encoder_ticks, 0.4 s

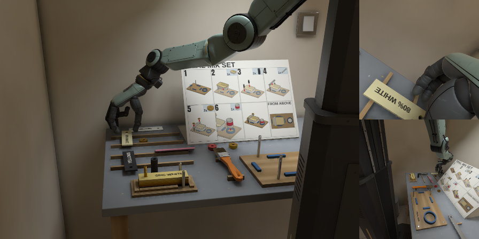R joints -60 38 38 33 -55 -60, 320 632 44, -2 -1 -100, -29 96 -1, 45, tips 19 24 149, 31 88 150, 8 88 150, -13 49 80. Torso joints 824. Base. Camera -764 297 472, 93 12 -33, 13 -99 1
1362,2479,2484,2424,1426,1361,45,19,24,149,31,88,150,8,88,150,-13,49,80,824,0,0,2048

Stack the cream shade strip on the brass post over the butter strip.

1363,2488,2446,2436,1451,1340,45,19,23,149,31,88,150,8,88,150,-13,48,79,824,0,0,2048
